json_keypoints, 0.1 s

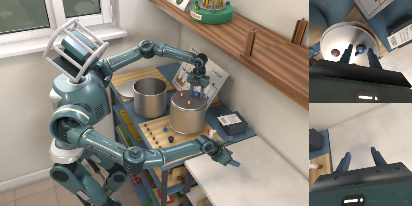R 754 -182 134, 72 25 -65, 33 -94 0, 60. L 605 221 207, 0 1 -100, 89 -46 -1, 46. Base. Camera 452 -1111 1108, -5 81 -59, 100 6 0
{"right": {"points": [667.9, -212.1, 210.9, 741.3, -144.0, 133.6, 767.6, -220.0, 133.5]}, "left": {"points": [605.1, 219.9, 327.3, 633.7, 206.0, 207.0, 575.4, 236.1, 207.6]}, "base": [0.0, 0.0, 0.000]}

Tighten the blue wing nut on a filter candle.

{"right": {"points": [668.0, -212.1, 211.2, 741.4, -144.0, 133.9, 767.8, -220.0, 133.8]}, "left": {"points": [604.8, 219.7, 327.5, 633.4, 205.9, 207.2, 575.1, 235.9, 207.8]}}
